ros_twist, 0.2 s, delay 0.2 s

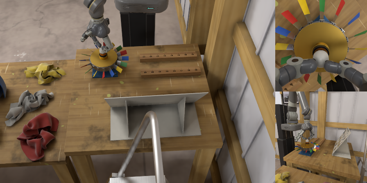R 401 -147 155, 1 -1 -100, -63 -78 0, 11, tips 0 -19 157, 30 117 163, 0 15 158, -30 115 164. Base. Camera 1544 160 1217, -63 -7 -77, -8 100 -3

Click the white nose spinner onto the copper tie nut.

twist: {linear: {x: 0.000, y: 0.000, z: 0.000}, angular: {x: 0.00, y: 0.00, z: 0.00}}
gripper: {position: 0.014}
thumb: {thumb_x: 0.000, thumb_y: -0.012, thumb_z: 0.003}
index: {index_x: 0.000, index_y: -0.018, index_z: 0.018}
middle: {middle_x: 0.000, middle_y: 0.019, middle_z: 0.000}
ring: {ring_x: 0.000, ring_y: 0.007, ring_z: -0.007}
cmd_vel: {linear: {x: 0.000, y: 0.000}, angular: {z: 0.00}}
